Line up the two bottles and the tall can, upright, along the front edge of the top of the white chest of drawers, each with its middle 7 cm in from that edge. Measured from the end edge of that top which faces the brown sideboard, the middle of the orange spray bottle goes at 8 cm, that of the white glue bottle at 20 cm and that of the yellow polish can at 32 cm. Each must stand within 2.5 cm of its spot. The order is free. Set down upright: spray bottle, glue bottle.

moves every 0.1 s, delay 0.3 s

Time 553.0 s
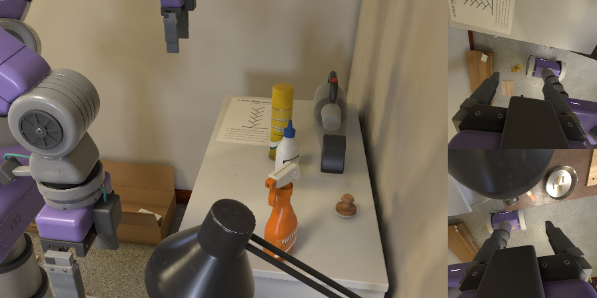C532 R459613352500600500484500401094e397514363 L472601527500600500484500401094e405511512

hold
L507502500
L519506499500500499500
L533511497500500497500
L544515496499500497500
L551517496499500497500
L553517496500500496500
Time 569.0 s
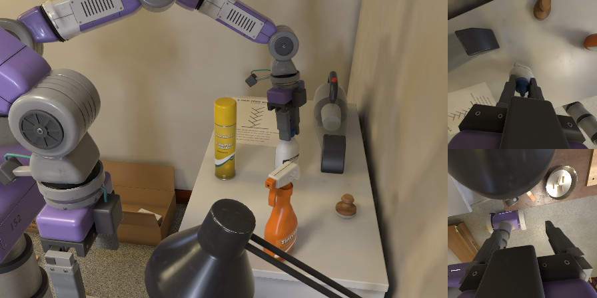C532 R459614352500600500484500401094e397514363 L541647496513599489437500422029e464560504

L500495499
hold
hold
hold
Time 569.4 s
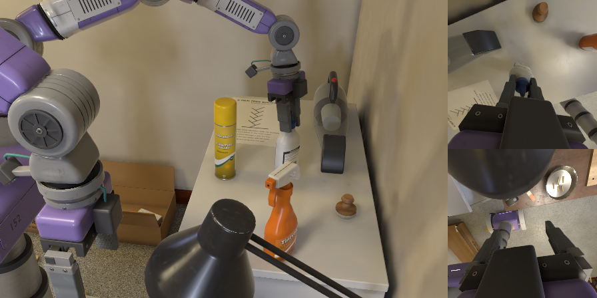C532 R459613352500600500484500401094e397514363 L541643496513599489437500422029e463557504

hold
L491499495
L479499489
L466498482
L457498477e481465502
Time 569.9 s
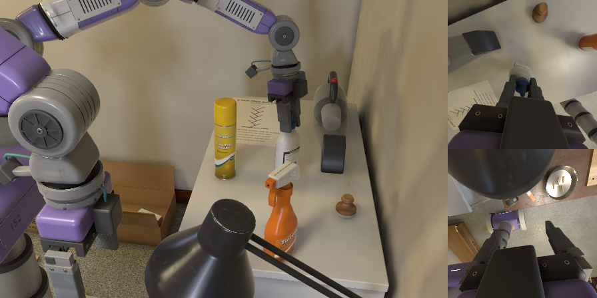C532 R459614352500600500484500401094e397514363 L540643495513598489437500422029e463556504

L453499474
L451499473
L450499473
L451500474
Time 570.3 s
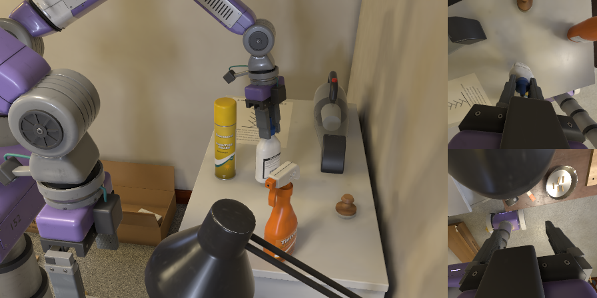C532 R459613352500600500484500401094e397514363 L523643485514598489437500422029e455541504

L457504477
L465508481
L478511488
L490513495
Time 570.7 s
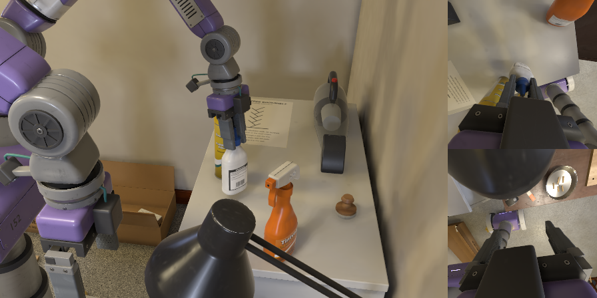C532 R458613352500600500484500401094e397514363 L502643474514598489437500422029e448530499

L497510499
L499506500500500500537
L500503500
hold
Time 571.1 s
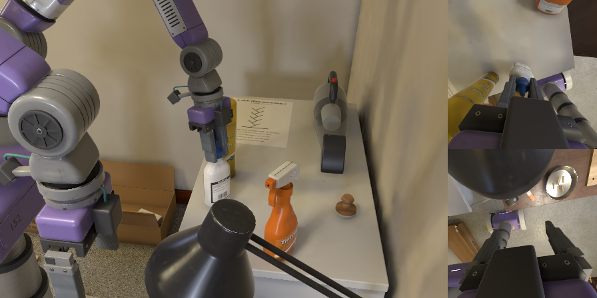C532 R459614352500600500484500401094e397514363 L496649471513599489437500422029e448530496

hold
hold
L500500500
hold
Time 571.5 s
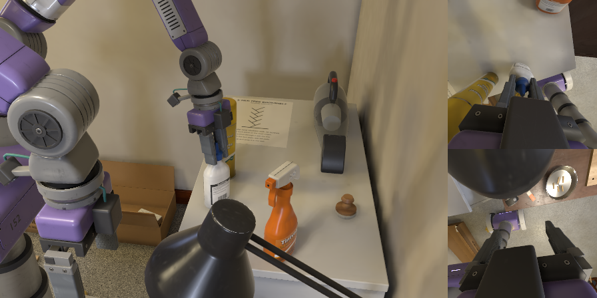C532 R459613352500600500484500401094e397514363 L496649471513598489437500422045e449531496

hold
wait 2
L500491500
L500480500
L501469499
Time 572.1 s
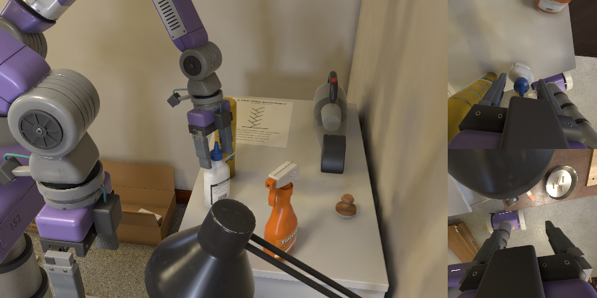C532 R459614352500600500484500401094e397514363 L496649471513598489437500422066e449531496

L503463496500499500500
L511465486500492500500
L519472476500483500500
L525479470501476500500
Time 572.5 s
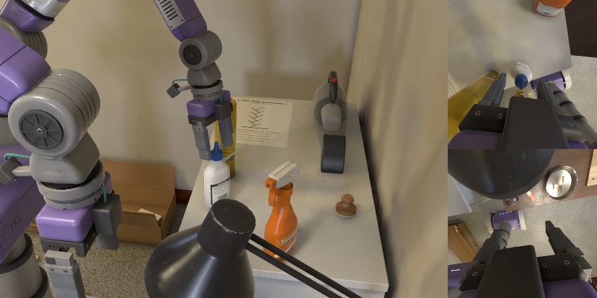C532 R459613352500600500484500401094e397514363 L497639471514598489437500422066e442525498

L527483468500472500500
L527485467500469500500
L526485468500466500500
L526485467500465500500
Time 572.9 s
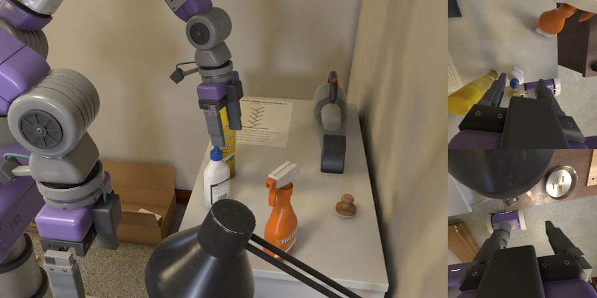C532 R459614352500600500484500401094e397514363 L505628460516598493461500408066e443523487

L527485467500464500500
L527486468500464500500
L526487469500465500500
L523493471500468499500
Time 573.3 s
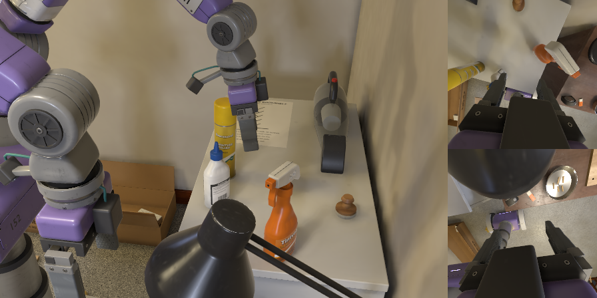C532 R459613352500600500484500401094e397514363 L517621446517599502511500401066e447529470

L519500475500471499500
L512507484500474499500
L506510494500479499500
L503507498500488499500
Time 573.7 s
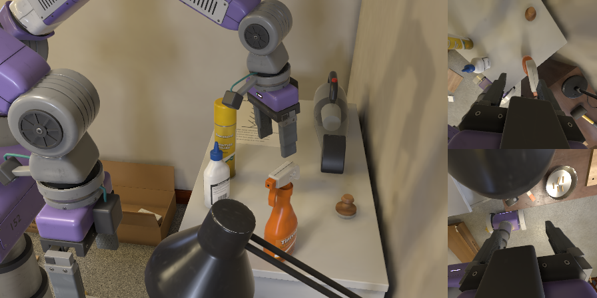C532 R459613352500600500484500401094e397514363 L527617433514599510558500418066e453542455

L502502499
hold
hold
hold
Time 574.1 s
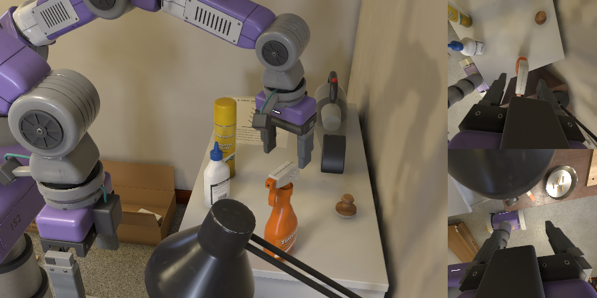C532 R459613352500600500484500401094e397514363 L530620430511598514576500436066e455548451

L500509500500500500500
L500519500500499500500
L501526500500498500500
L501526499500498500500
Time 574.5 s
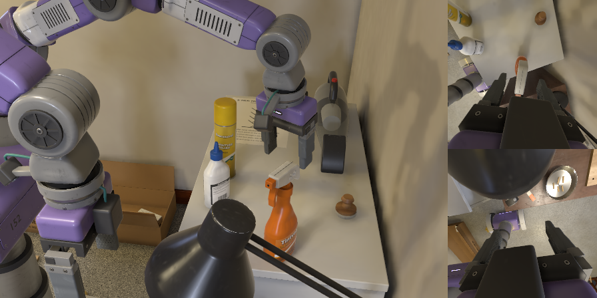C532 R459613352500600500484500401094e397514363 L530621430512598513576500435066e456548451

L500522500
L500515500
L500508500
hold
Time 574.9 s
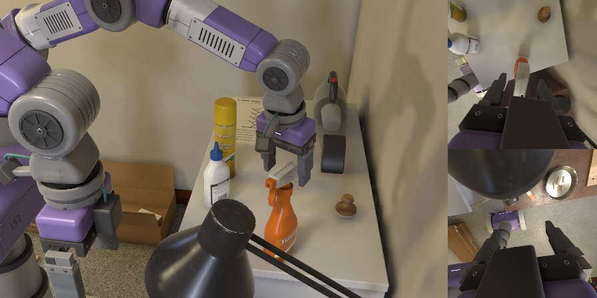C532 R459614352500600500484500401094e397514363 L530632430511598514578500437066e457553450

hold
L500499500500500500493
hold
hold
L500500500500500500493
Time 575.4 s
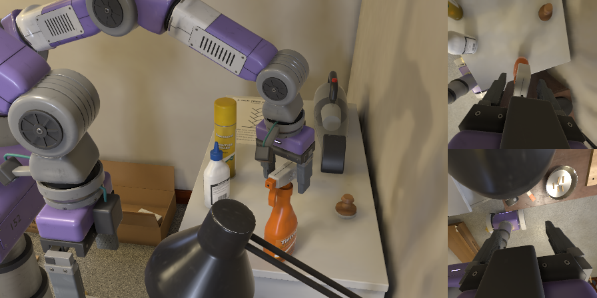C532 R459613352500600500484500401094e397514363 L530634430511598514578500437066e458554449

L500500500500500500493
L500500500500500500493
L500500500500500500493
L500500500500500500493
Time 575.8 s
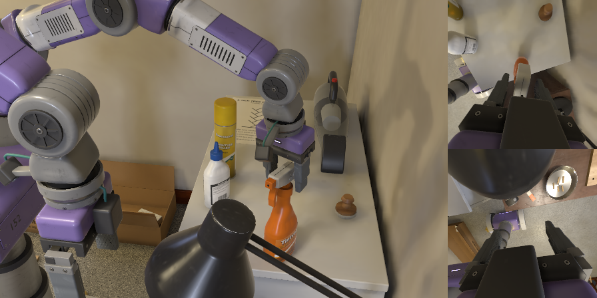C532 R459613352500600500484500401094e397514363 L530634430511598514578500437052e458554449

L500500500500500500493
L500500500500500500493
L500500500500500500493
L500500500500500500493
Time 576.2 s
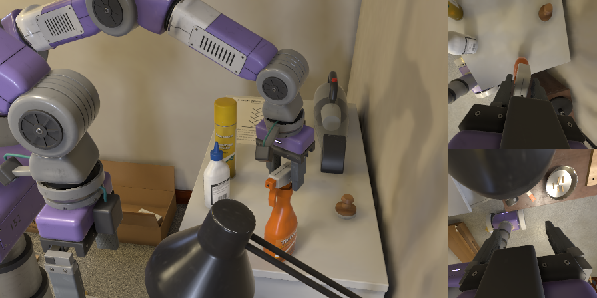C532 R459613352500600500484500401094e397514363 L530634430511598514578500437038e458554449

L500500500500500500493
hold
hold
L500495500500500500493
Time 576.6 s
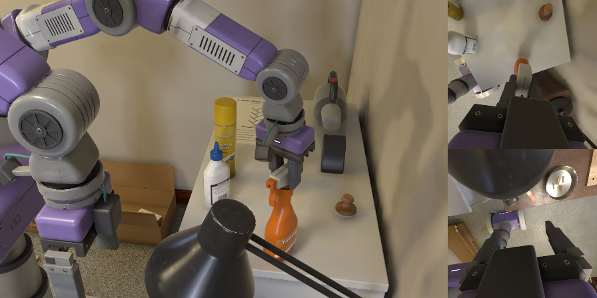C532 R459613352500600500484500401094e397514363 L530634430511598514578500437029e458554449

L500490500500500500504
L501484499
L500482499
L499486500
L500493500
hold
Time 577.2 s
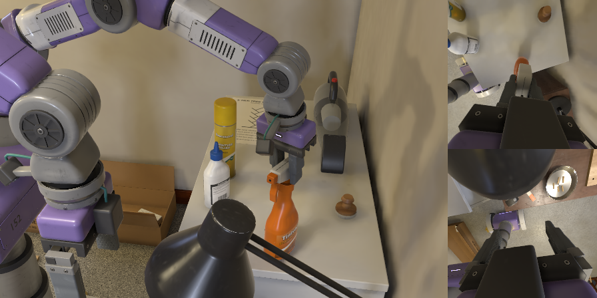C532 R459614352500600500484500401094e397514363 L530629430511598514578500437029e457552450

hold
hold
hold
L492498503
L482498506
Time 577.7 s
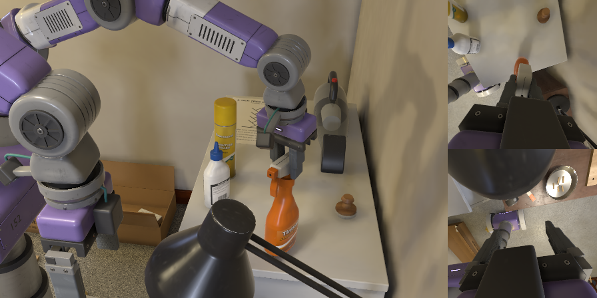C532 R459614352500600500484500401094e397514363 L530628430511598514578500437029e457551450

L471497510
L463497514
L458498516
L456499516
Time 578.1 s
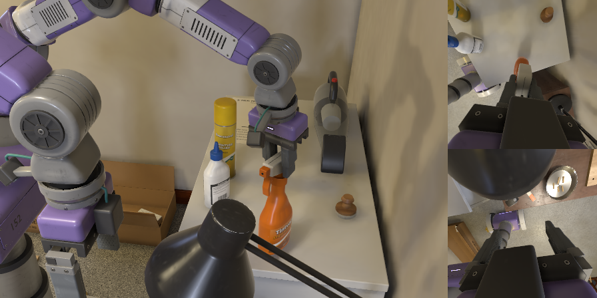C532 R459614352500600500484500401094e397514363 L523628432512598514578500437029e452542451

L456499516
L457500515
L464503513
L473507510
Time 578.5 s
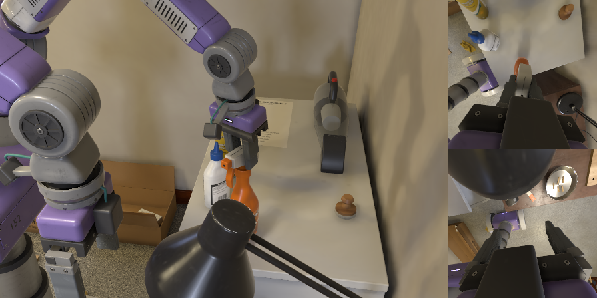C532 R459614352500600500484500401094e397514363 L507628438512598514578499437029e444531455

L484510506
L493511502
L498508500
L500506500500500500538
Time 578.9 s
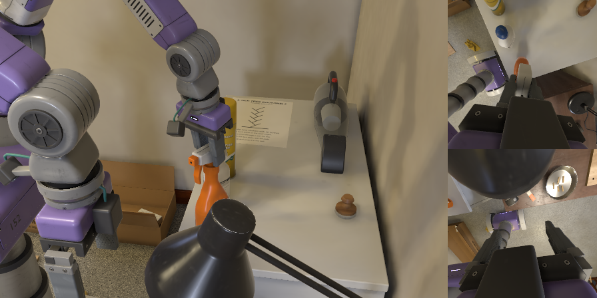C532 R459613352500600500484500401094e397514363 L493631443511598514578500437029e436522457

L500502500
hold
hold
hold
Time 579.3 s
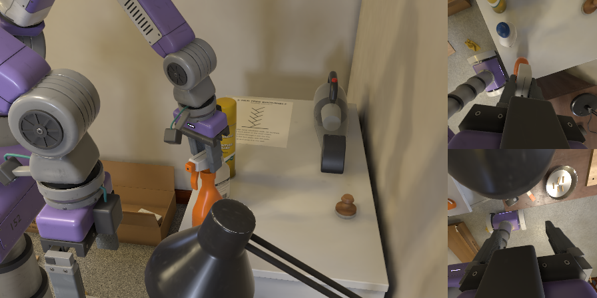C532 R458613352500600500484500401094e397514363 L492634443511598514578500437029e437523456

hold
hold
hold
L500491500
